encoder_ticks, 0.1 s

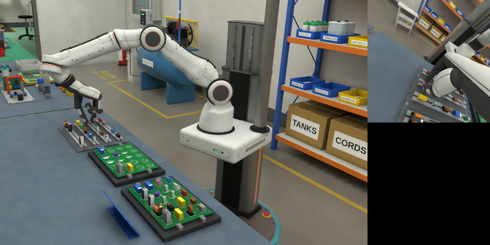R joints 42 46 65 -62 132 112, 423 -430 36, -2 0 -100, -93 36 2, 0, tips 21 50 177, 23 79 179, 9 62 105, -14 57 93, -30 56 84. Torso joints 360. Base. Camera 1356 882 605, -72 -60 -35, -64 76 3
2531,2571,2793,1344,3545,3319,0,21,50,177,23,79,179,9,62,105,-14,57,93,-30,56,84,360,0,0,2048

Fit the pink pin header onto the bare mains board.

2531,2572,2792,1344,3546,3319,0,23,68,171,26,61,172,9,61,100,-14,57,90,-29,57,80,360,0,0,2048
